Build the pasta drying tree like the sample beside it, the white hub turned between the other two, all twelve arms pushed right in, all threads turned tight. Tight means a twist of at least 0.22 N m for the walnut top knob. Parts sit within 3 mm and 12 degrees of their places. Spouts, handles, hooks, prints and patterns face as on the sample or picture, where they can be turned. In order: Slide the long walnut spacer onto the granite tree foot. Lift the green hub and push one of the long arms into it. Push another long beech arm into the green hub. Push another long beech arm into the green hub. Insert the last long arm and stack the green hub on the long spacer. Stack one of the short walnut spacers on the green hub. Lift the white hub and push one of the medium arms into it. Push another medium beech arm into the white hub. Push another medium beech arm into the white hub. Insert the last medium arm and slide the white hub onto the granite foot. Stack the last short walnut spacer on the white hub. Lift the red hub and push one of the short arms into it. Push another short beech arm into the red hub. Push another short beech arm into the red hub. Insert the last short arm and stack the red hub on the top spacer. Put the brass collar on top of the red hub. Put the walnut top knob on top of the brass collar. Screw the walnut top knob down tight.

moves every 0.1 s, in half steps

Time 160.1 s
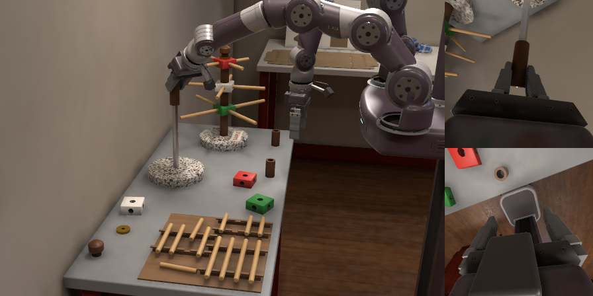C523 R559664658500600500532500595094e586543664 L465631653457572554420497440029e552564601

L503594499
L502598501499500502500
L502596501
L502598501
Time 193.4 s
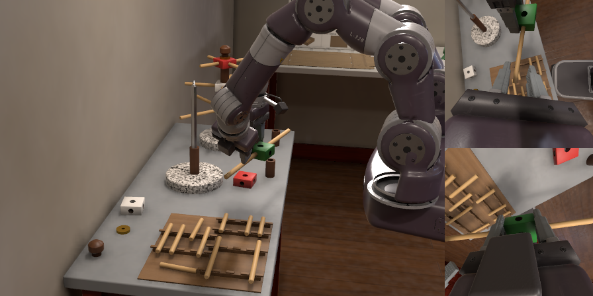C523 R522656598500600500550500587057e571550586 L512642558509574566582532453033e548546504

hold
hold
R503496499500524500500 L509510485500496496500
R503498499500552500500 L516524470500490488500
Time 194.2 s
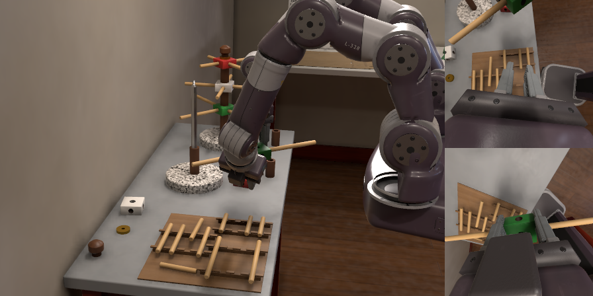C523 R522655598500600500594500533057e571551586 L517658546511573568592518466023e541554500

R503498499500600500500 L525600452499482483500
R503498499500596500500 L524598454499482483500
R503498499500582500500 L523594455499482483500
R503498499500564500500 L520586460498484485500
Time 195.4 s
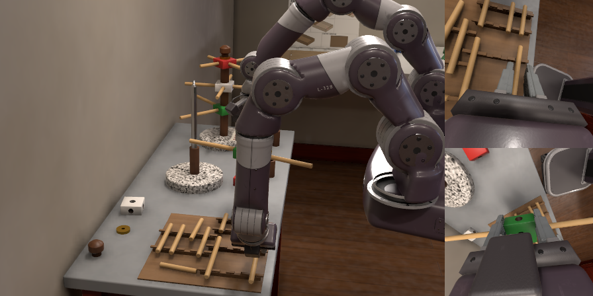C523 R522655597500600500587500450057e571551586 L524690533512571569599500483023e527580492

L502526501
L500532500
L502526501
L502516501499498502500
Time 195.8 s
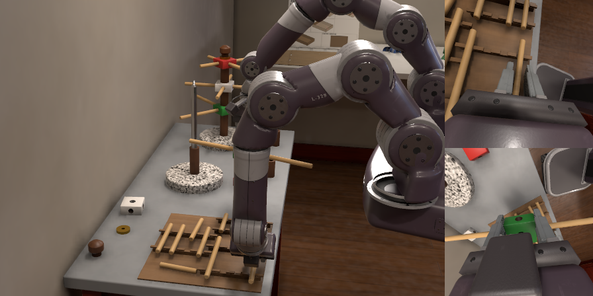C523 R522655597500600500587500450057e571551586 L524696533512571569599500483023e525586492

hold
hold
hold
L503498499500500500476
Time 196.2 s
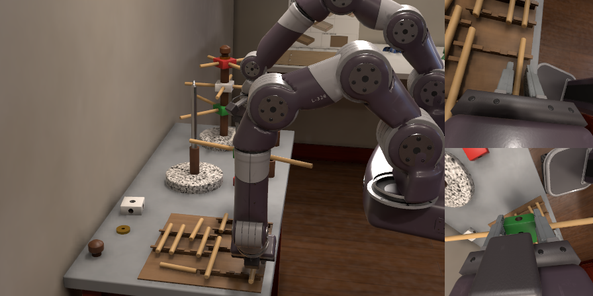C523 R522655597500600500587500450057e571551586 L524697533511571569599500484023e526587492

hold
hold
hold
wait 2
L502484501
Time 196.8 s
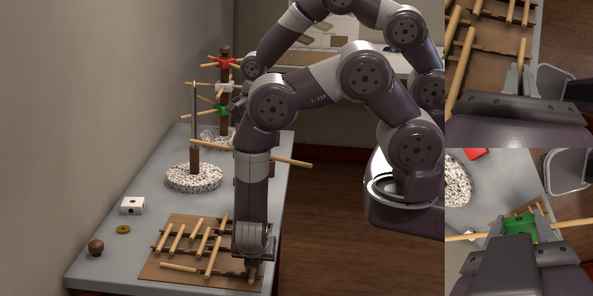C523 R522655597500600500587500450057e571551586 L524697533511571569599500484010e526587492

L501466503
L495440509501504503500
L486422519503508507500
L469414539504516512500
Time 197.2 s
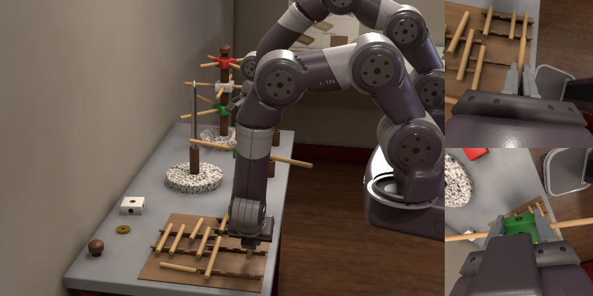C523 R522655597500600500587500450057e571551586 L521684536511571569598504480010e528576494

L452414559507524519500
R502498501499502502500 L443414570510528522500
L439414573510528522500
R503498499500500500500 L441416572510528522500
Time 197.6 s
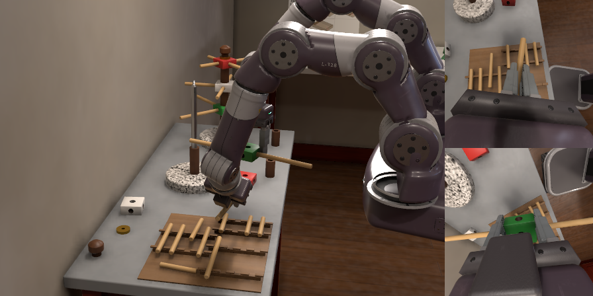C523 R522656598500600500586500450057e571550586 L508666551514570570590521461010e532565501

L450422570509526520500
L473442566507518516500
L497466559504510509500
L510484544
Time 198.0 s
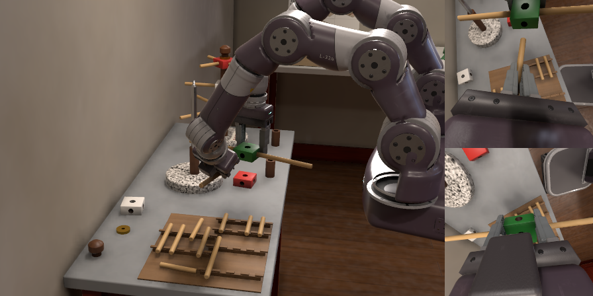C523 R522656597500600500587500450057e571550586 L503656563516569571583530452010e534561508

L514494527
L509498512502500501500
L505498503
hold
hold
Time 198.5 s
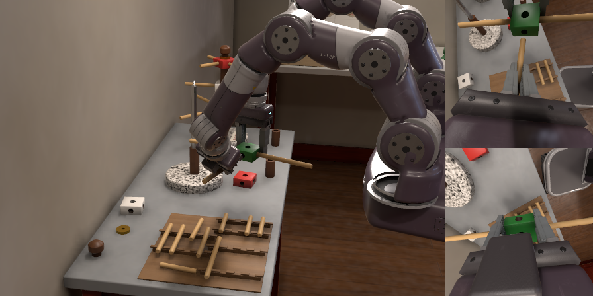C523 R522656597500600500587500450057e571550586 L505655567516568571582531452010e535561510

hold
hold
L508500510503500499500
L512500519
L512500519
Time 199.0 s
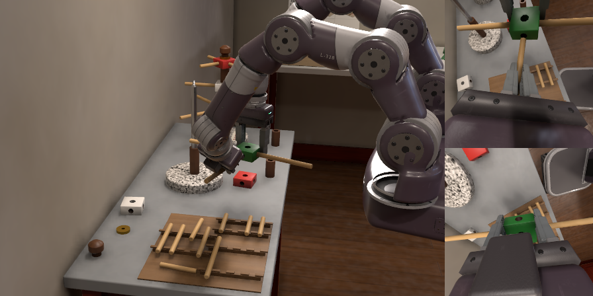C523 R522656597500600500587500450057e571550586 L506655570516567572582531452010e535561511

L512498515501498498500
L513502517504500498500
L512504522507502497500
hold
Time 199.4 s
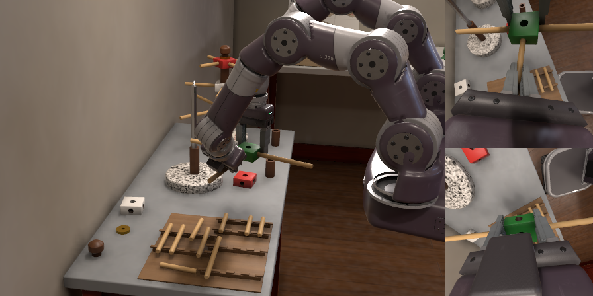C523 R522656598501600501586500450057e571551586 L508656573518565574583531453010e535562513

L507500511503500499500
hold
hold
L508498510
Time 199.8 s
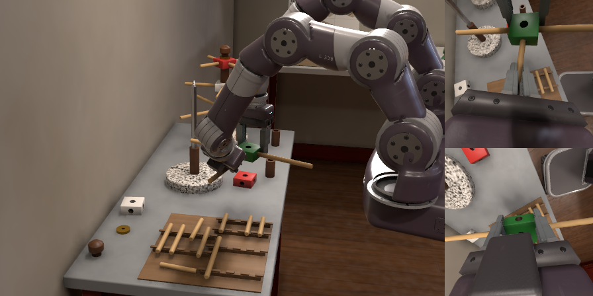C523 R522656598501600501586500450057e571551586 L508656573518565574583531453010e535563513

L510498514
R499496494 L513498517
L513498520
L516500524
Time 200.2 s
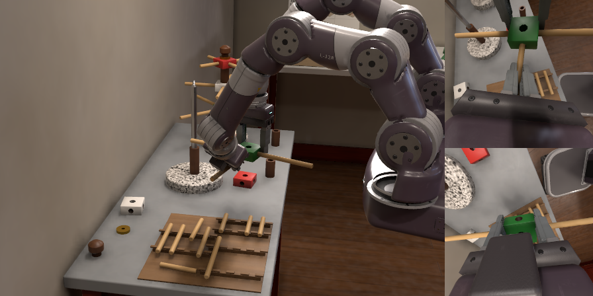C523 R522656598501600501586500450057e571550587 L509656575518565574583531453010e536562514

L516500527
L515498521
L511498516
L506496506500500500500
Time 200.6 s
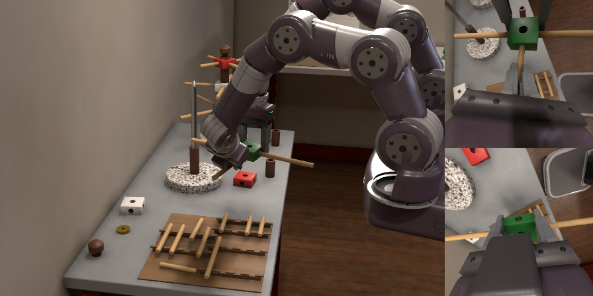C523 R523656599501600501586500450057e571550587 L510656577517566573583531453010e537562515

L500494496497500501523
L502494497
hold
hold
L501496498
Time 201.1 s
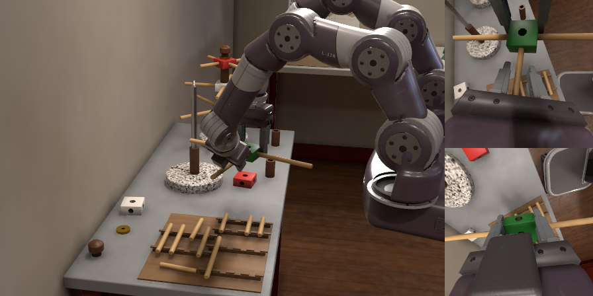C523 R522656598500600500587500450057e571550586 L510655576517567572583531453033e537561515

L500490493
L499480483499500502500
L495468466496498502500
L491458450493498503500
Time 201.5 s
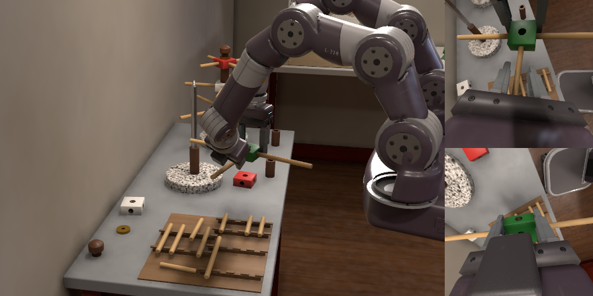C523 R522656598500600500587500450057e571550586 L509652572516568572583531453033e539558512

L482456435489496507500
L477458427486496508500
L480468438487496506500
L486480458490498505500
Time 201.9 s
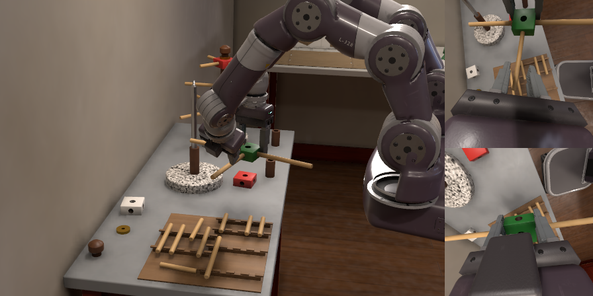C523 R522655598500600500587500450057e571550586 L505643558510574566583531453033e543549504

L494488480
hold
hold
hold
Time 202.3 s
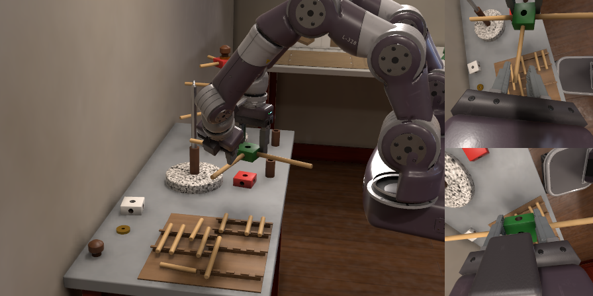C523 R522656598500600500587500450057e571550586 L503642556509576565582531452033e543548503

R503498499500476500500
R503498499500448500500
R501498498499424502500
R500498500499410502500
